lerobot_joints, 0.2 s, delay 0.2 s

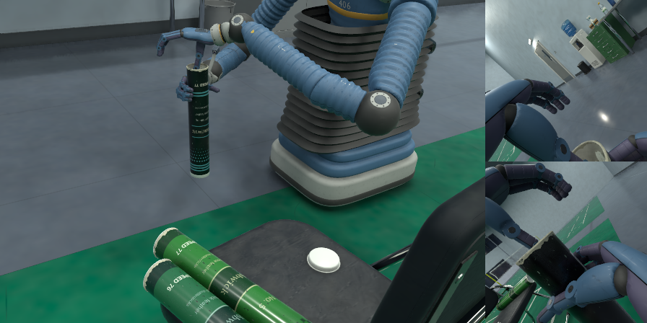R joints 37 36 -39 117 13 -10 112, 691 -11 498, 17 99 1, 99 -17 1, 70, tips 16 -1 144, 23 84 143, 6 83 143, -11 86 139. L joints 80 34 -67 121 17 -53 50, 752 -71 581, 41 -33 -85, -68 52 -52, 100, tips 15 16 141, 23 -99 142, 6 -99 142, -10 -100 137. Torso joints 51. Camera 1385 1251 1080, -49 -71 -50, -84 53 7
{"right_j1.pos": 37.0, "right_j2.pos": 36.1, "right_j3.pos": -39.1, "right_j4.pos": 116.6, "right_j5.pos": 13.2, "right_j6.pos": -9.6, "right_j7.pos": 112.1, "right_grip.pos": 60, "right_thumb_x.pos": 16.0, "right_thumb_y.pos": -1.3, "right_thumb_z.pos": 143.8, "right_index_x.pos": 23.1, "right_index_y.pos": 83.6, "right_index_z.pos": 142.7, "right_middle_x.pos": 5.6, "right_middle_y.pos": 83.4, "right_middle_z.pos": 143.0, "right_ring_x.pos": -10.6, "right_ring_y.pos": 85.9, "right_ring_z.pos": 138.6, "left_j1.pos": 79.8, "left_j2.pos": 33.9, "left_j3.pos": -67.0, "left_j4.pos": 120.9, "left_j5.pos": 17.3, "left_j6.pos": -53.5, "left_j7.pos": 50.5, "left_grip.pos": 86, "left_thumb_x.pos": 14.8, "left_thumb_y.pos": 16.1, "left_thumb_z.pos": 140.9, "left_index_x.pos": 23.1, "left_index_y.pos": -98.9, "left_index_z.pos": 142.0, "left_middle_x.pos": 6.0, "left_middle_y.pos": -99.1, "left_middle_z.pos": 142.2, "left_ring_x.pos": -10.5, "left_ring_y.pos": -100.1, "left_ring_z.pos": 137.4, "t1.pos": 50.9}

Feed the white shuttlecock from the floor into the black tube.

{"right_j1.pos": 37.0, "right_j2.pos": 36.1, "right_j3.pos": -39.1, "right_j4.pos": 116.6, "right_j5.pos": 13.0, "right_j6.pos": -9.7, "right_j7.pos": 112.0, "right_grip.pos": 47, "right_thumb_x.pos": 16.6, "right_thumb_y.pos": 18.0, "right_thumb_z.pos": 146.4, "right_index_x.pos": 22.2, "right_index_y.pos": 67.4, "right_index_z.pos": 140.3, "right_middle_x.pos": 5.6, "right_middle_y.pos": 75.7, "right_middle_z.pos": 141.7, "right_ring_x.pos": -9.6, "right_ring_y.pos": 82.5, "right_ring_z.pos": 137.7, "left_j1.pos": 78.9, "left_j2.pos": 33.8, "left_j3.pos": -67.0, "left_j4.pos": 120.5, "left_j5.pos": 16.3, "left_j6.pos": -52.8, "left_j7.pos": 50.6, "left_grip.pos": 86, "left_thumb_x.pos": 14.7, "left_thumb_y.pos": 15.7, "left_thumb_z.pos": 141.0, "left_index_x.pos": 23.2, "left_index_y.pos": -98.8, "left_index_z.pos": 142.0, "left_middle_x.pos": 6.0, "left_middle_y.pos": -99.2, "left_middle_z.pos": 142.3, "left_ring_x.pos": -10.5, "left_ring_y.pos": -99.9, "left_ring_z.pos": 137.4, "t1.pos": 50.9}
